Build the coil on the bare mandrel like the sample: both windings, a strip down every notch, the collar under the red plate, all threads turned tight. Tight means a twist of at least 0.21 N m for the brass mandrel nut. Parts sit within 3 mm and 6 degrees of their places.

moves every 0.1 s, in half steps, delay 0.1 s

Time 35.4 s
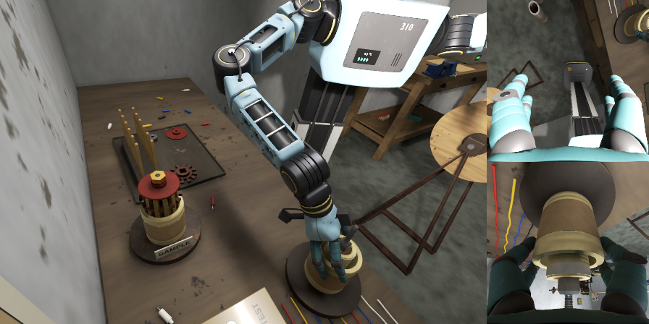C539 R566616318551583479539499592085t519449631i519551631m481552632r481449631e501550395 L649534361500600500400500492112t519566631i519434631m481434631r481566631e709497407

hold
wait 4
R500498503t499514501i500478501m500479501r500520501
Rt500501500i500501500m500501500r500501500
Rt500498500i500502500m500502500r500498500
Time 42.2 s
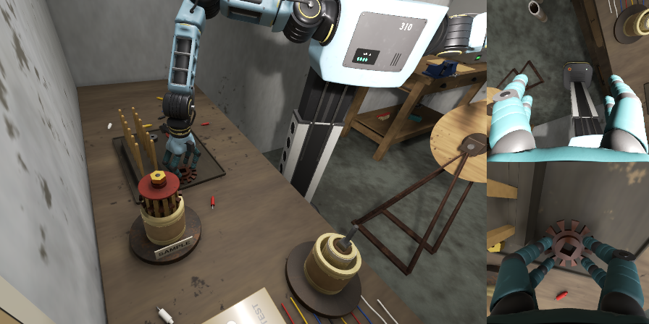C539 R466635398500600500561500580042t518470631i519529631m481529631r481470631e478518443 L649534361500600500400500492112t519566631i519434631m481434631r481566631e709497406

R503516503
R503508503
hold
hold
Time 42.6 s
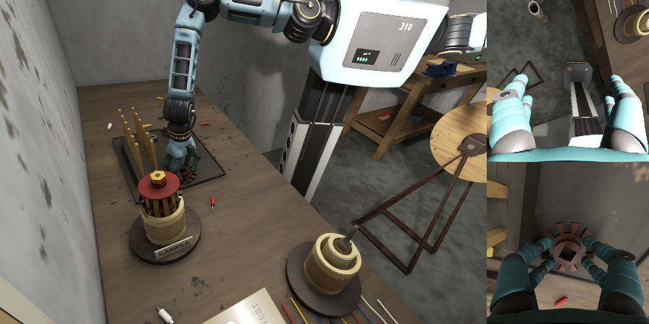C539 R467638398500600500561500579042t518470631i519529631m481529631r481470631e477520442 L649534361500600500400500492112t519566631i519434631m481434631r481566631e709497406

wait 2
Rt500505500i500496500m500496500r500505500
hold
Ri500495500m500496500
Rt500502500i500500501m500496500r500504500
Rt500499500m500501500r500505500
hold
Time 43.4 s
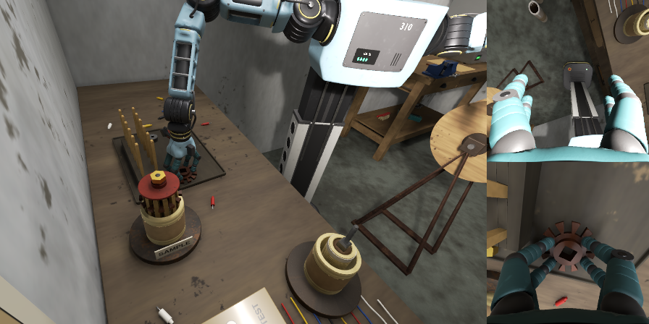C539 R467637398500600500561500579038t518474631i519528631m481527631r481473631e477520442 L649534361500600500400500492112t519566631i519434631m481434631r481566631e709497406

Rr500505500
Rt500505499i500491498m500492499r500506498
Rt500510498i500484496m500484497r500513496
Rt500514496i500477493m500478494r500520493
R502488501r500520493
R502466501
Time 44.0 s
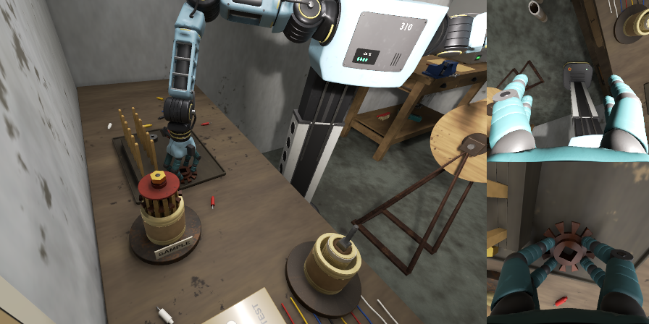C539 R467637398500600500561500579037t518474631i519527632m481527631r481475631e477520442 L649534361500600500400500492112t519566631i519434631m481434631r481566631e709497406

R513444490
R539428473
R566424451500498500500e503484518
R587428433500494500500
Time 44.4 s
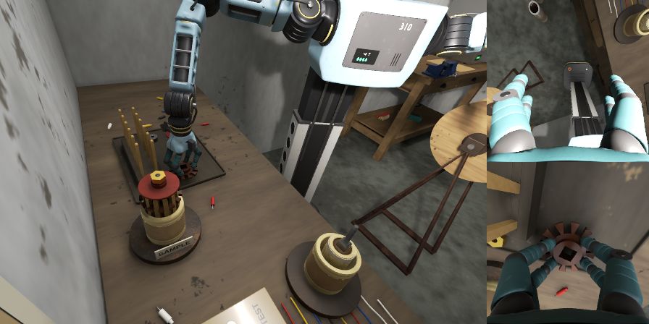C539 R468631396500600500561500579035t517475630i519527632m481527631r481475631e478516445 L649534361500600500400500492112t519566631i519434631m481434631r481566631e709497406

R598434423500492500500
R603440417500492500500
R606442417500494500500
R607442416498494499500
